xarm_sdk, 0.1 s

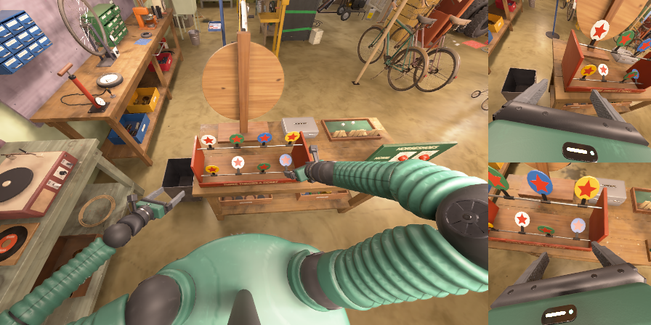R 450 -291 1200, 56 -1 -83, 23 -96 16, 100. L 437 289 1130, 76 -34 -56, -34 -93 11, 100. Base. Head -7 57. Camera 102 -4 1831, 55 -7 -83, -12 -99 0
right.set_servo_cartesian([450.0, -291.0, 1199.7, 169.1, -32.4, 19.3])
right.set_gripper_position(773)
left.set_servo_cartesian([437.4, 288.9, 1130.3, 168.5, -55.4, -10.3])
left.set_gripper_position(773)
base.move(0.0, 0.0, 0.0)
head.move(-7.1, 56.6)

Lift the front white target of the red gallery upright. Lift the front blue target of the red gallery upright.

right.set_servo_cartesian([459.3, -295.2, 1186.4, 168.0, -33.0, 16.4])
left.set_servo_cartesian([459.6, 266.0, 1121.7, 170.1, -55.3, -10.2])
base.move(0.0, -0.1, 0.0)
